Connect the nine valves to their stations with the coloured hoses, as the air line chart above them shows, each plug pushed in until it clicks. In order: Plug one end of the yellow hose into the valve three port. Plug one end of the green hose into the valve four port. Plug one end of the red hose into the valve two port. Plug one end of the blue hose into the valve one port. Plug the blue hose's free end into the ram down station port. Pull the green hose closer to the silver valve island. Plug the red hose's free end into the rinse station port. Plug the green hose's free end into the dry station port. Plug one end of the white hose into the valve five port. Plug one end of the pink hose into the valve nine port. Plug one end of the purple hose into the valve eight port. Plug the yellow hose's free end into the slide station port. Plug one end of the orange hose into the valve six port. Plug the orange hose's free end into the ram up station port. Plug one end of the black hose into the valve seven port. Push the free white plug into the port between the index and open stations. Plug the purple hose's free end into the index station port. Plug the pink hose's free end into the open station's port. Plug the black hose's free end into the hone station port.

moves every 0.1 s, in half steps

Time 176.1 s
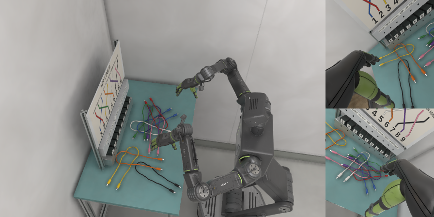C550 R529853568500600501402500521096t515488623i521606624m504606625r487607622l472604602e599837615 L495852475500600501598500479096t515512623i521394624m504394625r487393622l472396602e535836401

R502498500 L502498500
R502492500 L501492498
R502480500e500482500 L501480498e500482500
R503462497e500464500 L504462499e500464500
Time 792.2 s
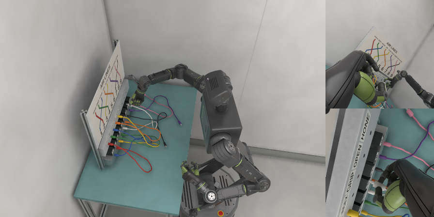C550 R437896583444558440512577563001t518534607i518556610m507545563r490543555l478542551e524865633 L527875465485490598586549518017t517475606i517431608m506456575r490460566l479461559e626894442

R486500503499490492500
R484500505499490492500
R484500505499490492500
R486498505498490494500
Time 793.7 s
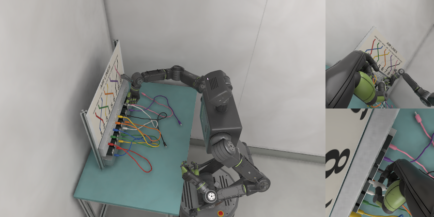C550 R432897585458561433511577563001t518534607i518556610m507545563r490543555l478542551e518865629 L527875465485490598586549518017t517475606i517431608m506456575r490460566l479461559e626894442

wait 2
R496498500
R492498499
R492498499
R492498499
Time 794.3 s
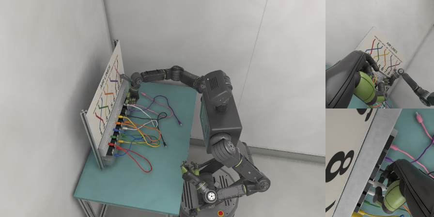C550 R431897585458561433511577563001t518534607i518556610m507545563r490543555l478542551e517865628 L527875465485490598586549518017t517475606i517431608m506456575r490460566l479461559e626894441

R494498502
hold
hold
hold
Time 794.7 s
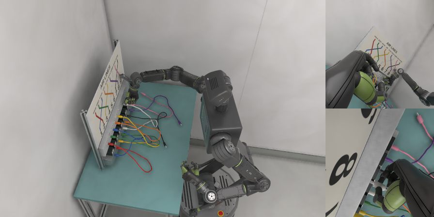C550 R430897585458561433511577563001t518534607i518556610m507545563r490543555l478542551e517865628 L527875465485490598586549518017t517475606i517431608m506456575r490460566l479461559e626894441

hold
R494498500500500502500
R490498499500502504500
R488496499494504506500
R486496501486504507500
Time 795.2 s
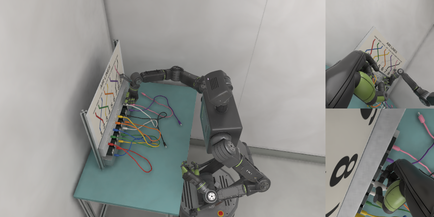C550 R429897585456559433510578562001t517534607i518556610m507545563r490543555l478542551e517865628 L527875465485490598585549518017t517475606i517431608m506456575r490460566l479461559e626894441

R484494503479506509500
R486492501482506507500
R486488501496504504500
R484486501510502501500
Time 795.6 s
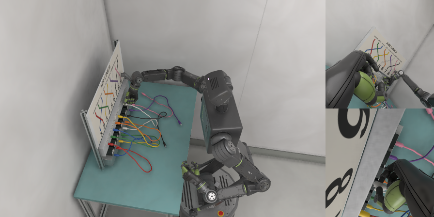C550 R428896585452551429509584554001t516535607i518557610m507545563r490543555l478542551e519867629 L528875465485490598585549518017t517475606i517431608m506456575r490460566l479461559e626894441

R484490499524500500500
R482494499532500498500t505523483i508469474e469480484
R482496499536500496500
R482498501536500496500
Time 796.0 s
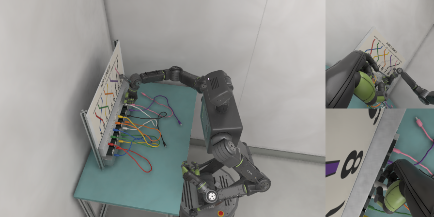C550 R427897586453564439511573568001t516535606i518557610m507545563r490543555l478542551e514864626 L528875465485490598585549518017t517475606i517431608m506456575r490460566l479461559e626894441

R480494501530500498500
R484490501520500497500
R484484501502502502500
R482482503482502505500
